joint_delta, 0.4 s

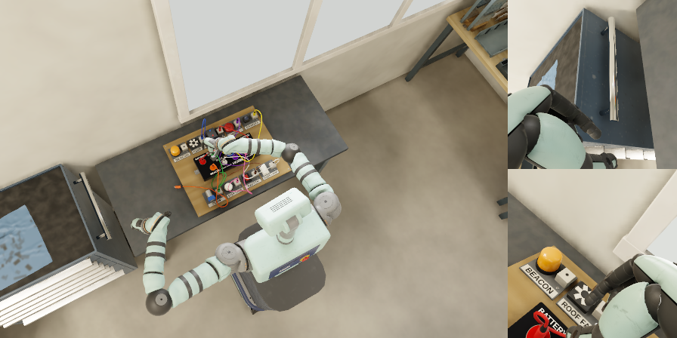R joints 81 21 -56 74 72 -78 83, 597 86 974, -6 29 -96, 98 19 0, 15, tips 12 20 105, 13 59 105, 5 36 62. L joints 80 121 -74 130 96 -94 98, 359 502 1059, -16 20 -97, -77 -64 0, 10, tips 13 -23 104, 13 -56 105, 5 -36 62. Torso joints 243. Base. Camera -69 322 2694, 26 -22 -94, -47 -88 7

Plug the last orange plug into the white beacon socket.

R486533504548508486513491t501508498i501492498m500500499 L497471508503498485507499t500500500i500500500m500500499 B500500500
